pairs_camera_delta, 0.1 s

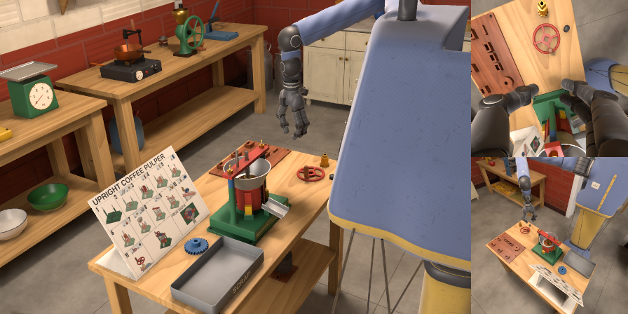R 218 -99 1881, 6 88 47, 59 35 -73, 40, tips 0 -32 176, 15 30 178, -15 31 178. Base. Camera 1057, -6 -88 -47

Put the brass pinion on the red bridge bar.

position x=+37 y=+3 z=+43 rotation rx=+0.2 ry=+0.7 rz=-0.2 grip=-1 thumb thumb_x=+0 thumb_y=+0 thumb_z=+0 index index_x=+0 index_y=+0 index_z=+0 middle middle_x=+0 middle_y=+0 middle_z=+0 | base forward=+0 left=+0 turn_left=+0.0
